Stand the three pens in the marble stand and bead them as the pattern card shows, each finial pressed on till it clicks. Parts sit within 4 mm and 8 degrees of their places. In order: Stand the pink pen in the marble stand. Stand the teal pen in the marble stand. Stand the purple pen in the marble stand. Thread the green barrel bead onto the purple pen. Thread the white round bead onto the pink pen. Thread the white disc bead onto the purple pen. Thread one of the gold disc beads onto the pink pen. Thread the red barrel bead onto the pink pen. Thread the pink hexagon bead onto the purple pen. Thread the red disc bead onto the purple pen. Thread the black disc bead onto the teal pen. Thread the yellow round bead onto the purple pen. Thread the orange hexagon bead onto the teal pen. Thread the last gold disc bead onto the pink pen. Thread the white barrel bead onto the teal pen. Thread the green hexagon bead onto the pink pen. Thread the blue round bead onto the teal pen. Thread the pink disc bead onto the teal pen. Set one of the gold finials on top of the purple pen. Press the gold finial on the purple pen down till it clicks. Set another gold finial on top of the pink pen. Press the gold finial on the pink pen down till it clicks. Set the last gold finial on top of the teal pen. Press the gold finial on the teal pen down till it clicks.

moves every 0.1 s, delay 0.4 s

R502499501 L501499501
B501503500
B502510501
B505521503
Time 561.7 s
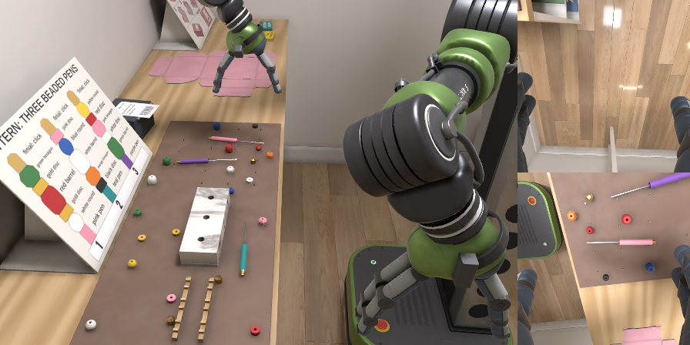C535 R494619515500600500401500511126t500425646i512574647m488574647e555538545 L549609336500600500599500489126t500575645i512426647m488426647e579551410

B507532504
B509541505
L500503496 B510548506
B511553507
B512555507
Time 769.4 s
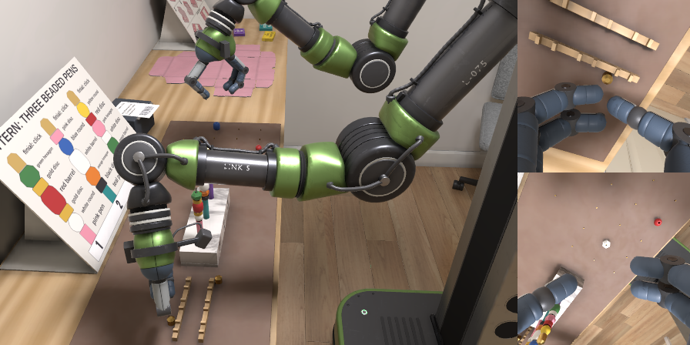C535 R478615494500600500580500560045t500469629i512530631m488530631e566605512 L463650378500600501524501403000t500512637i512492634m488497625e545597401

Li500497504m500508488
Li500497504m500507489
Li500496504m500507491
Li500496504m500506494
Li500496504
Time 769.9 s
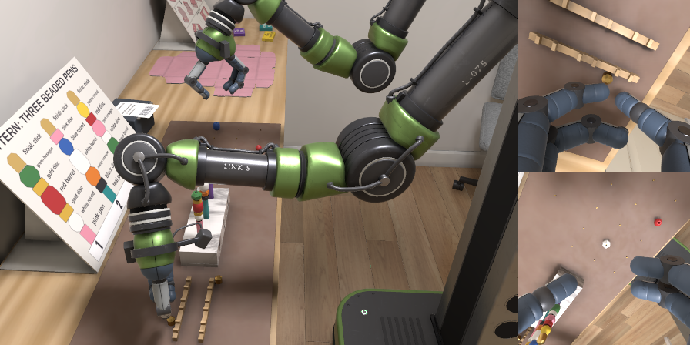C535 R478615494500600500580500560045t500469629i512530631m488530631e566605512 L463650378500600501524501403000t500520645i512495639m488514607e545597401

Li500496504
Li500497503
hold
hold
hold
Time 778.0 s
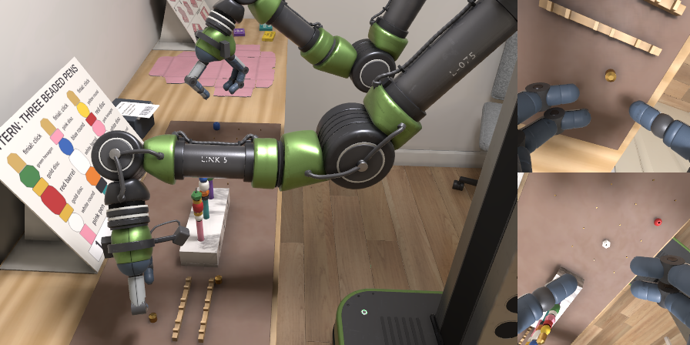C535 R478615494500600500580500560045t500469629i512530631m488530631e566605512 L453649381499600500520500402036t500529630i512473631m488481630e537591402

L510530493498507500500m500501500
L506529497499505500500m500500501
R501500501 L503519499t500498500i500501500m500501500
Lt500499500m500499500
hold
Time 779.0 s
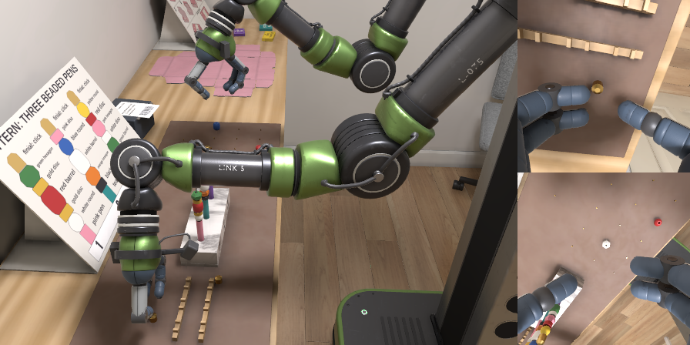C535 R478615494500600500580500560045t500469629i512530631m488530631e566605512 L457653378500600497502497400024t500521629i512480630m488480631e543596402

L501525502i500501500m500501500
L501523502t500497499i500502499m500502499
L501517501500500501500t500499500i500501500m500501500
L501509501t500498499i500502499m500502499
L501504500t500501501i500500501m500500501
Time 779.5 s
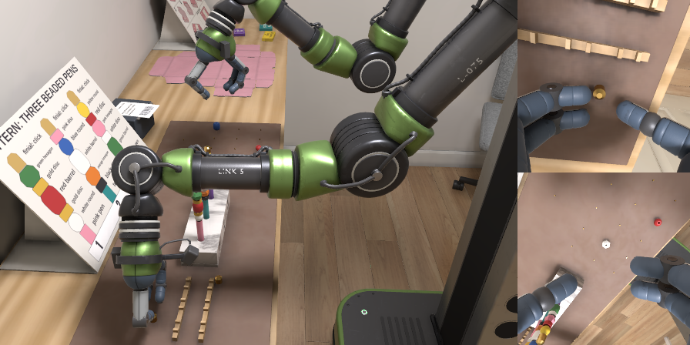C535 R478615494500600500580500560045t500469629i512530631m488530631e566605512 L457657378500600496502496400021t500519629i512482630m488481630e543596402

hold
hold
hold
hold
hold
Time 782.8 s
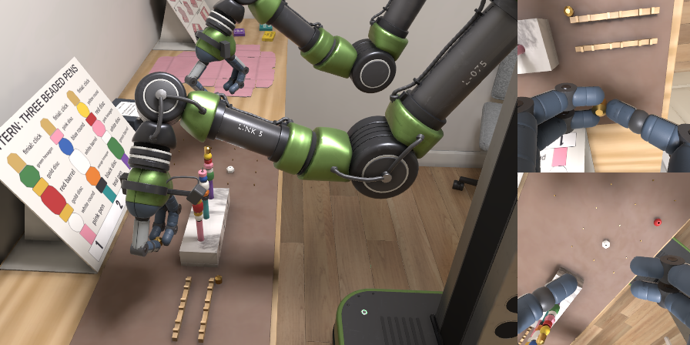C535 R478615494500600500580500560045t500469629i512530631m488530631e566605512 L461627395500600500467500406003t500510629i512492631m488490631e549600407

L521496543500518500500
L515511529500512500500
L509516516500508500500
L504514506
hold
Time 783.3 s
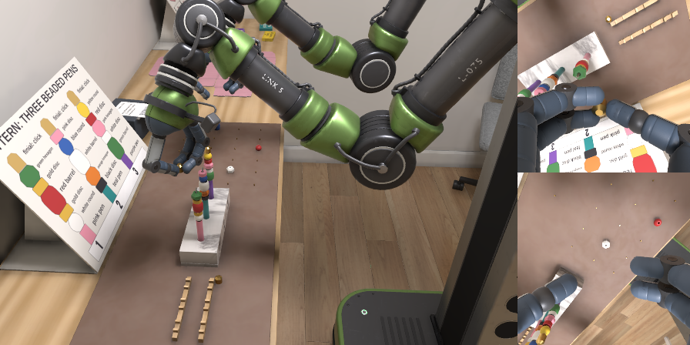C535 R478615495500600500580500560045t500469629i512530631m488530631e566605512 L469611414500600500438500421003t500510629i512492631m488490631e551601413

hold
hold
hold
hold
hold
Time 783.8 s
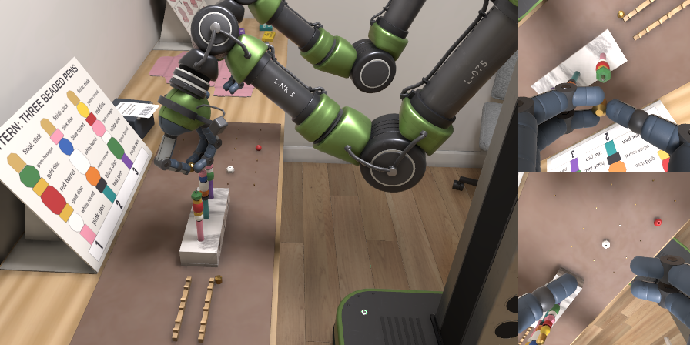C535 R478615494500600500580500560045t500469629i512530631m488530631e566605512 L471616420500600500431500427003t500510629i512492631m488490631e556603415

hold
hold
L501499499
hold
Li500500501m500503498
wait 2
L504507497
L506515495
L507521494
L505521496
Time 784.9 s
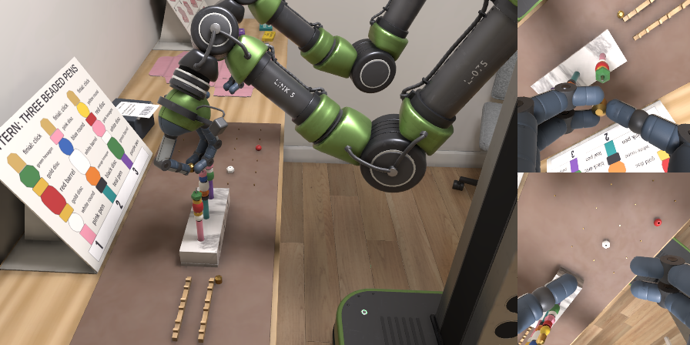C535 R478615494500600500580500560045t500469629i512530631m488530631e566605512 L471616419500600500431500427003t500510629i512491631m488490631e556603414

L503518498i500501499
L501514499
L501508500
L501504500
hold
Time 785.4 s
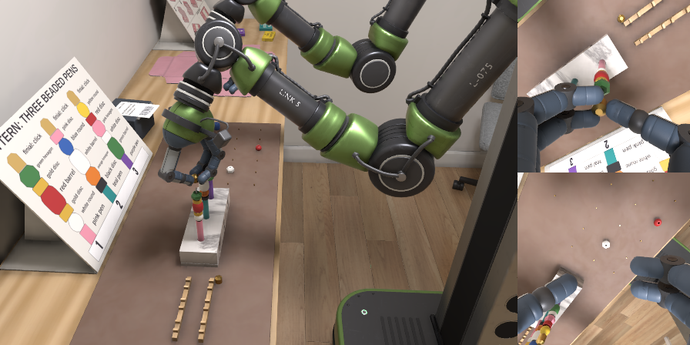C535 R478615494500600500580500560045t500469629i512530631m488530631e566605512 L473621418500600500431500427003t500510629i512491632m488490631e560605413

hold
hold
Lt500499499m500501499
Lt500499500m500501500
Lt500502500i500498500m500499500
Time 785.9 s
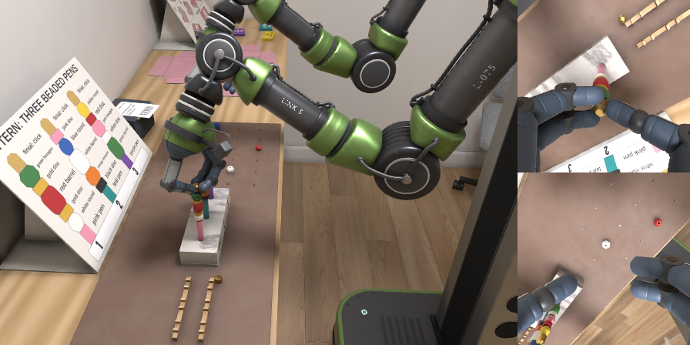C535 R478615494500600500580500560045t500469629i512530631m488530631e566605512 L473625418500600500431500427003t500510629i512491631m488490631e562606413

Lt500503500i500497500m500497500
Lt500504500i500495500m500496500
Lt500505500i500493500m500495500
Li500495500m500497500
hold
hold
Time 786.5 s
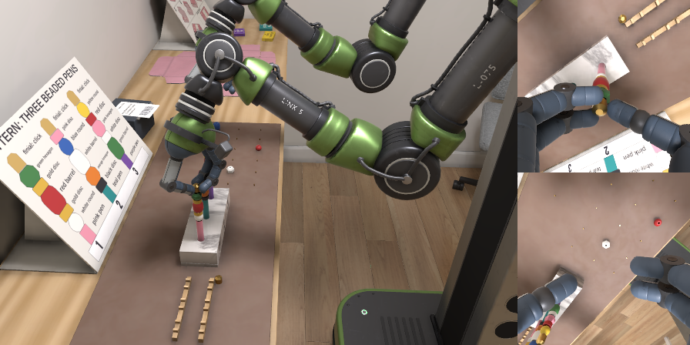C535 R478615494500600500580500560045t500469629i512530631m488530631e566605512 L473625418500600500431500427007t500513630i512490631m488488631e562606413

hold
L501498500
L501497500
L501493500
L501489500
L501488500
hold
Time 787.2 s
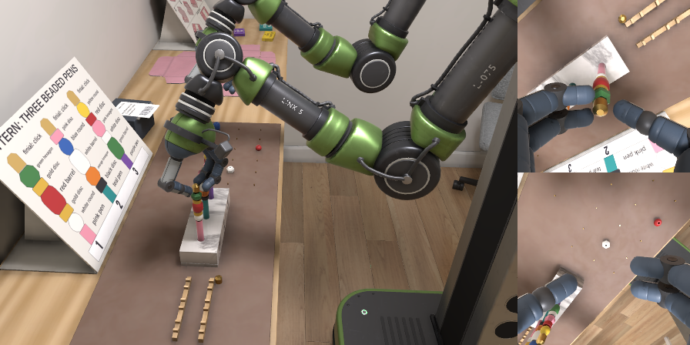C535 R478615494500600500580500560045t500469629i512530631m488530631e566605512 L473625418500600500431500427016t500517630i512484631m488484631e562606413

hold
hold
hold
L499499498t500496500i500505500m500505500
L497499497t500495500
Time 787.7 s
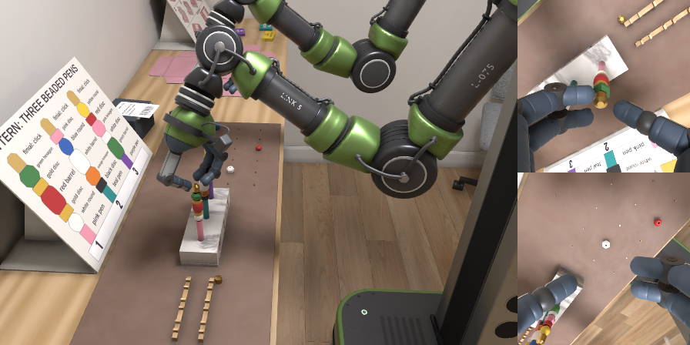C535 R478615494500600500580500560045t500469629i512530631m488530631e566605512 L473622418500600500431500427016t500517630i512484631m488484631e560605413

L495499495t500495500i500506500m500505500
L495500495t500495500i500506500m500506500
L497502496t500495500i500506500m500506500
L499505498t500495500i500506500m500506500
L501508499t500498499i500502499m500502499
L501510500t500493496i500506497m500505497
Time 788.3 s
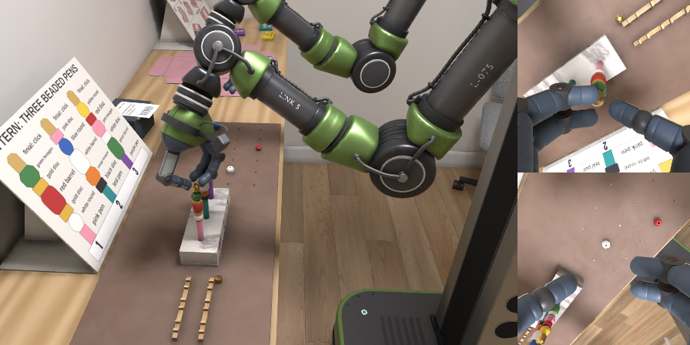C535 R478615495500600500580500560045t500469629i512530631m488530631e566605512 L472621417500600500431500427006t500512630i512489631m488489631e559605413

L501509500t500488492i500510494m500509494
L501508500t500485489i500512493m500512493
L501508500t500490493i500507496m500507496
L501509500t500495497i500503499m500503499
L501510500t500498500i500501501m500501501
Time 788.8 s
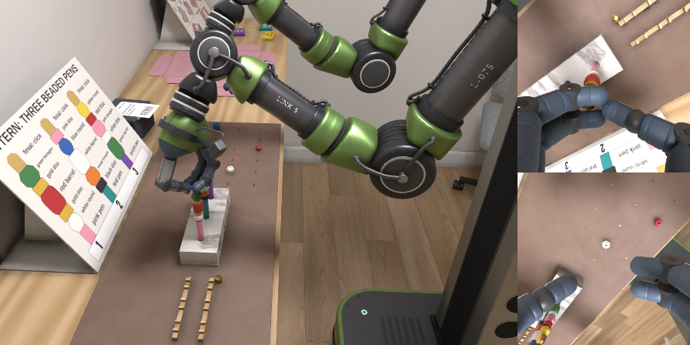C535 R478615494500600500580500560045t500469629i512530631m488530631e566605512 L471624416500600500431500427000t500505628i512497629m488497629e560605412

L502510500t500500501i500499502m500499502
L502507500500500499500
L502503500
L502498499t500498499i500500501m500500501
L502493499t500497499i500501501m500501501
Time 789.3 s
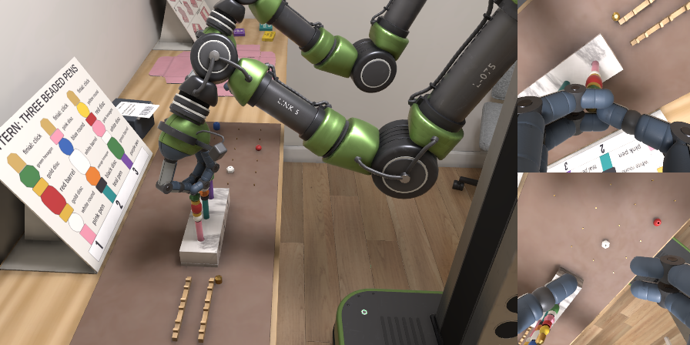C535 R478615495500600500580500560045t500469629i512530631m488530631e566605512 L471625416499600500431499427000t500504627i512499627m488499627e560605412

L502489499t500497498
L502487500t500496498i500502499m500503499
L502489501t500497498m500503499
Li500503499
L501498500t500498499i500502500m500502500
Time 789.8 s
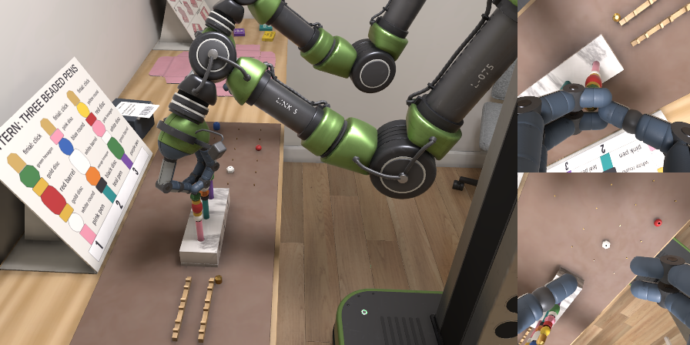C535 R478615494500600500580500560045t500469629i512530631m488530631e566605512 L471623416500600500431500427000t500504628i512497629m488497629e559605412

Lt500501501i500500501m500499501
Li500499501
Li500499500
Lm500499500
hold
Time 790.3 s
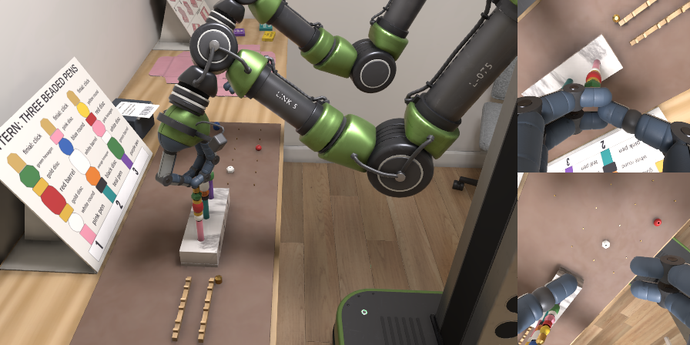C535 R478615495500600500580500560045t500469629i512530631m488530631e566605512 L471621416500600500431500427000t500504628i512498630m488498630e559604413

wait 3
Lm500501500
Lt500499500i500501500
hold
hold
Li500500499
Li500500499
Li500500499
Li500501500
hold
hold
L501496500501499501500t500501500i500499500m500499500
L501490500503498502500t500506500i500494500m500494500
L503484497509490505500t500510500i500489500m500489500
L504479493518480510500t500511500i500489500m500489500
L508478488527468515500
L510479483533460518500
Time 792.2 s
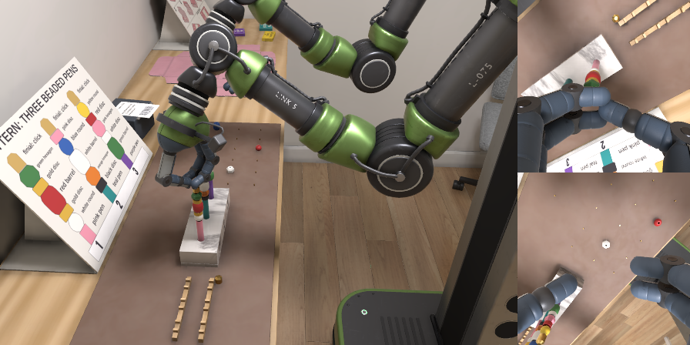C535 R478615494500600500580500560045t500469629i512530631m488530631e566605512 L471621416500600500431500427000t500505629i512497630m488497630e558604413

L513483480537454518500
L515488478538451517500
L515493479538450516500
L516497480538449514500
L515500482538448512500
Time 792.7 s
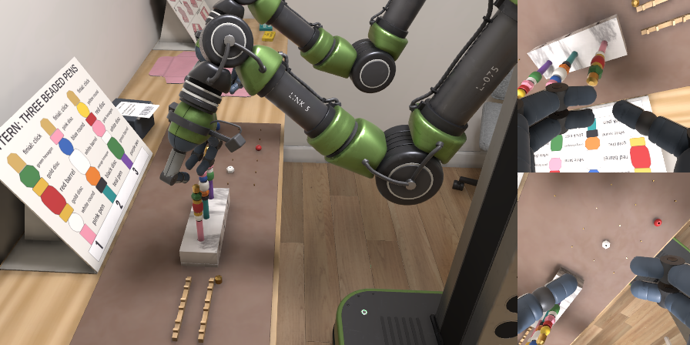C535 R478615495500600500580500560045t500469629i512530631m488530631e566605512 L472613414481596523455512412015t500517629i512485630m488485630e562606408

L515503483538447510500
L514506484537446508500
L514509486537446506500
L513510488536446504500
L513512490536445501500
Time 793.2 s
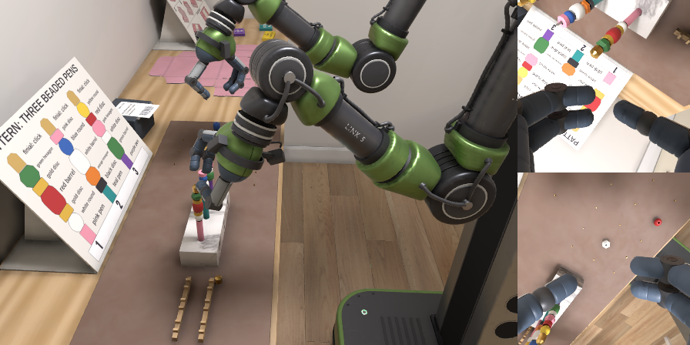C535 R478615494500600500580500560045t500469629i512530631m488530631e566605512 L477610405434565537516561423016t500517629i512484630m488484630e585612404

L512512491536445499500
L510513492536445497500
L509514493535445496500
L508515494535445494500
L507516496534445492500
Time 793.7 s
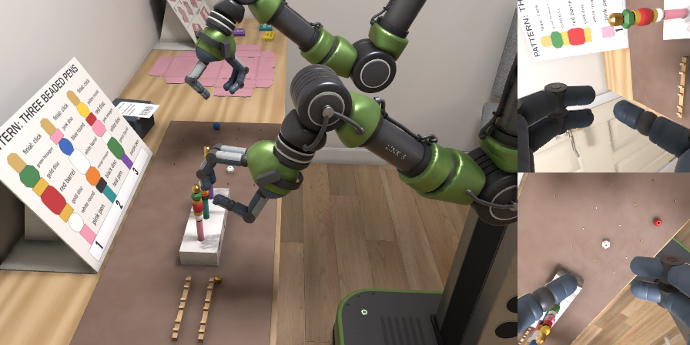C535 R478615494500600500580500560045t500469629i512530631m488530631e566605512 L482613400413548508546587481016t500517629i512484630m488484630e598612405

L505517497534445489500
L504518498534445487500
L503518499535446486500
L502518500534446484500
L500519501534447482500
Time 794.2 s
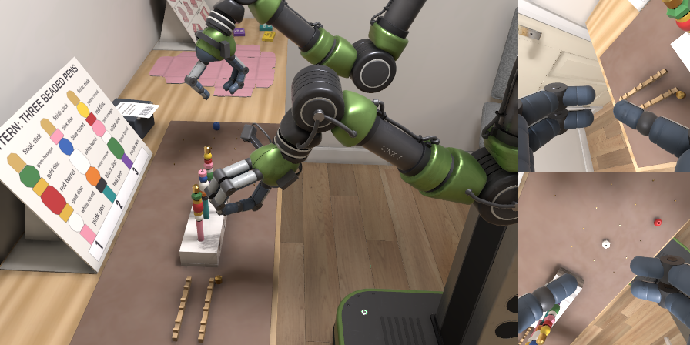C535 R478615494500600500580500560045t500469629i512530631m488530631e566605512 L485619396425559468534574558016t500517629i512484630m488484630e598612405

L498520503534447480500
L497522504534448479500
L496521505532451478500
L495521506529456479500
L494523507523467483500
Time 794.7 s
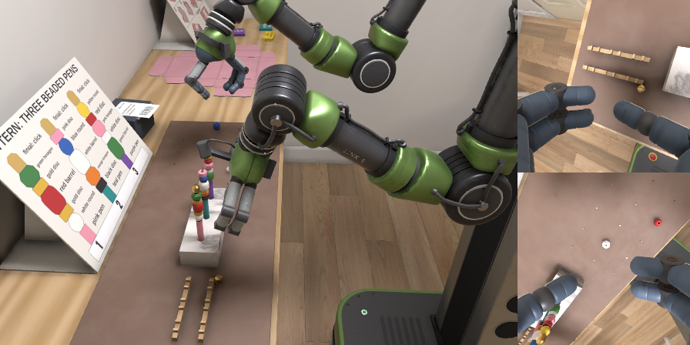C535 R478615494500600500580500560045t500469629i512530631m488530631e566605512 L487628395470588462483534592016t500517629i512484630m488484630e583612404

L493527509515479490500
L495530509507490495500
L497529507
L499523504
hold
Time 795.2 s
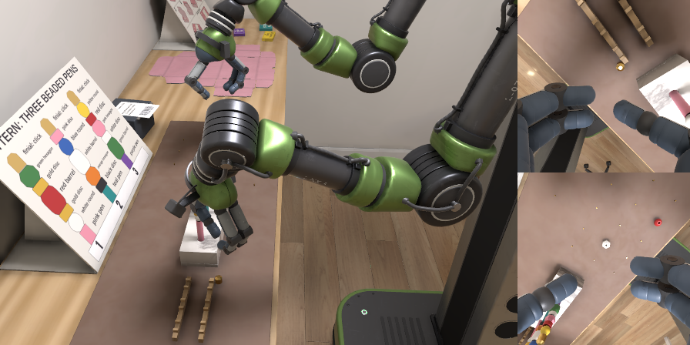C535 R478615494500600500580500560045t500469629i512530631m488530631e566605512 L485638398515599502429509570016t500517629i512484630m488484630e570609400

L501505500
L501501500
hold
hold
L501502501500497501500
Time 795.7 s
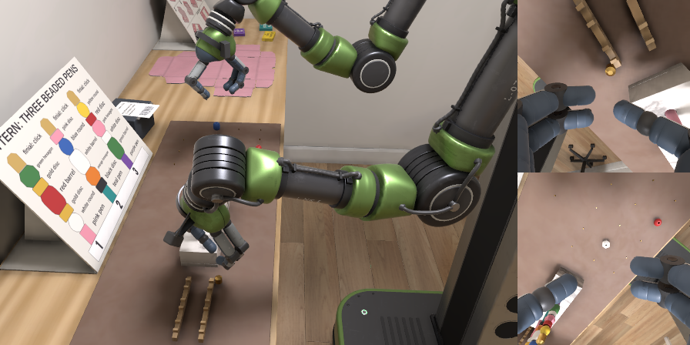C535 R478615494500600500580500560045t500469629i512530631m488530631e566605512 L484648400517598507426509566016t500517629i512484630m488484630e571609400

L501504502500495501500
L501504502500495501500
hold
hold
hold
hold
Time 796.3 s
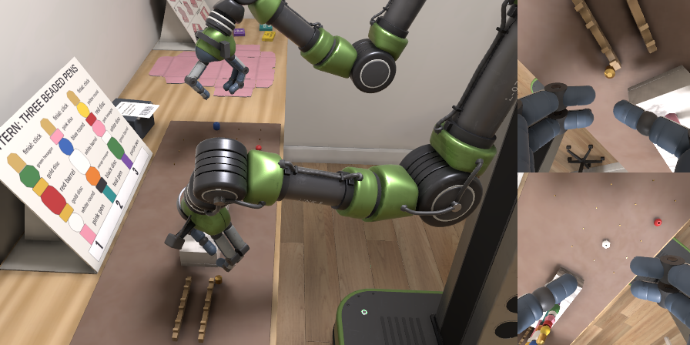C535 R478615494500600500580500560045t500469629i512530631m488530631e566605512 L484649401516598507424508565016t500517629i512484630m488484630e572609400

hold
Lt500492505i500508502m500508502
Lm500513492
Lt500492505i500508502m500513492
Lt500500506i500508502m500513491
Lt500504506i500508501m500511490
Lt500506507i500505502m500511490
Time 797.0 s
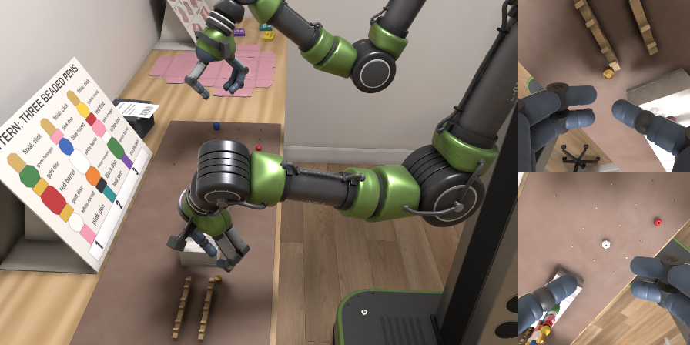C535 R478615494500600500580500560045t500469629i512530631m488530631e566605512 L484650401516598507422508563009t500514632i512487632m488488631e572609400

Lt500507506i500501503m500510489
Lt500507506i500499504m500509489
Li500498504m500508489
Li500497504m500507490
Lt500501500i500496504m500507492
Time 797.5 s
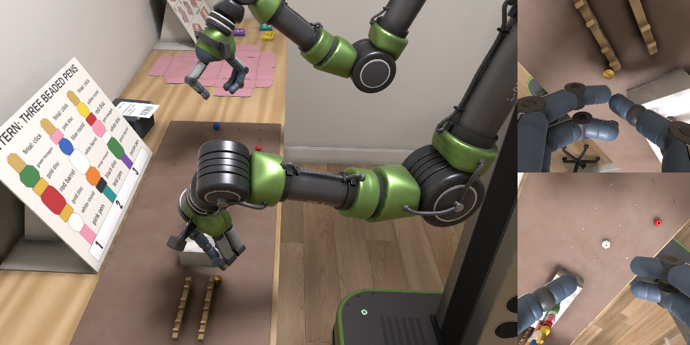C535 R478615494500600500580500560045t500469629i512530631m488530631e566605512 L484650401516598507422508563000t500516642i512497635m488508614e572609400

Li500496504m500506493
Li500496504
Li500496504
Li500496504m500501499
hold
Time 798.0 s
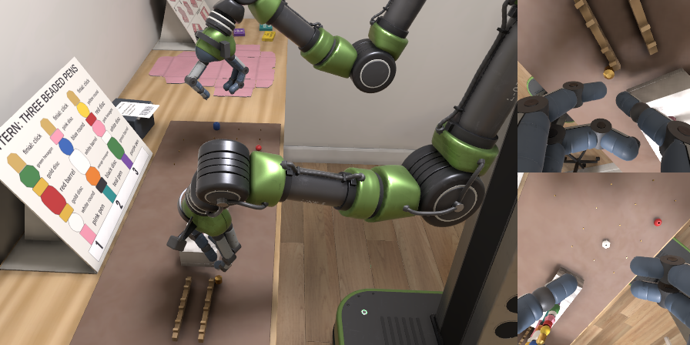C535 R478615494500600500580500560045t500469629i512530631m488530631e566605512 L484650401516598507422508563000t500521646i512493641m488518601e572609400

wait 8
L501507500
L501515500
L501520500
L501519500
L501516500
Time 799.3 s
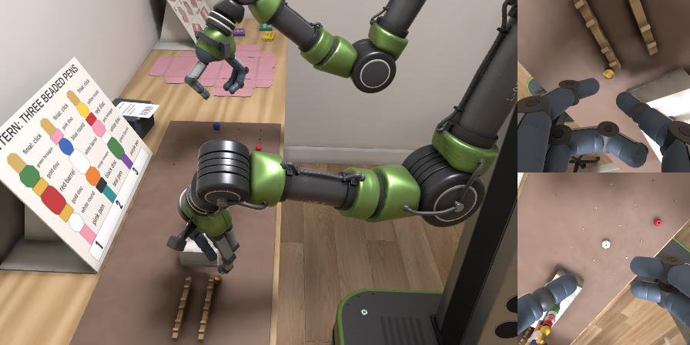C535 R478615494500600500580500560045t500469629i512530631m488530631e566605512 L484650401516598507422508563000t500521645i512487647m488521598e572609400

L501513500
L501509501
hold
hold
hold
